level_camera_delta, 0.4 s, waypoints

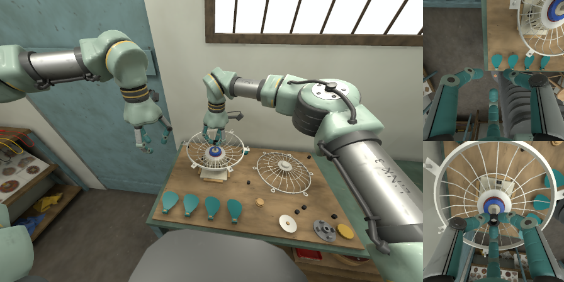R 17 384 458, 0 100 3, -45 3 -89, 17, tips 0 -16 146, 15 9 146, -14 9 146. L -184 295 341, 1 100 1, 92 -1 40, 42, tips 0 29 146, 25 -15 146, -26 -14 146. Base. Camera 594, 0 64 77, 100 0 0

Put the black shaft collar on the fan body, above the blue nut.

R499512500500500500485t500514493i487489492m512489493 L500500500500500500501t500500500i500500500m500500500 B500500500
